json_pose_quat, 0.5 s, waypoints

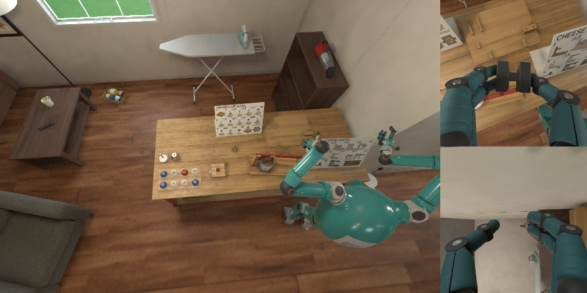R 532 -81 1269, 99 -15 1, 0 -2 -100, 43, tips 0 -31 146, 12 29 147, -12 29 147. L 300 418 1239, 52 -6 -85, -6 -100 3, 39, tips 0 28 145, 12 -28 146, -12 -28 146. Base. Camera -381 872 2351, 41 10 -91, 26 -96 1
{"right": {"position": [0.532, -0.081, 1.269], "rotation": [0.459, -0.465, 0.530, -0.541], "gripper": 0.043, "thumb": [0.000, -0.031, 0.146], "index": [0.012, 0.029, 0.147], "middle": [-0.012, 0.029, 0.147]}, "left": {"position": [0.300, 0.418, 1.239], "rotation": [0.022, 0.962, -0.023, 0.270], "gripper": 0.039, "thumb": [0.000, 0.028, 0.145], "index": [0.012, -0.028, 0.146], "middle": [-0.012, -0.028, 0.146]}, "base": [0.000, 0.000, 0.000]}

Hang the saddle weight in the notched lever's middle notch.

{"right": {"position": [0.532, -0.082, 1.269]}, "left": {"position": [0.249, 0.424, 1.236], "rotation": [0.120, 0.905, -0.315, 0.260], "gripper": 0.024, "thumb": [0.000, 0.001, 0.135], "index": [0.012, -0.007, 0.140], "middle": [-0.012, -0.006, 0.139]}}
